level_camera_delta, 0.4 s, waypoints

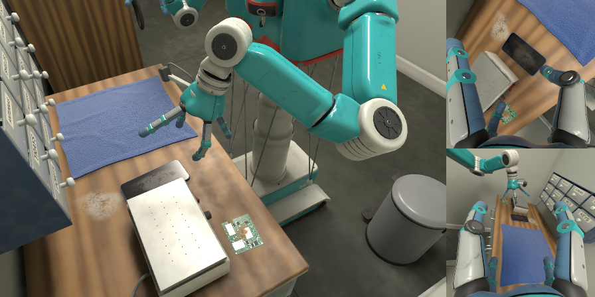R -196 312 861, 17 28 -94, -93 36 -6, 126, tips 0 -73 123, 72 0 123, 0 72 123, -72 0 123. L -81 446 443, -40 90 -15, -42 -4 91, 83, tips 0 48 123, 97 0 108, 0 -48 123, -96 0 109. Camera 586, -2 73 68, 100 2 0

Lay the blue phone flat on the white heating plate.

R500500500500500500500 L424567500518488459501i500500500m500499500r499500500
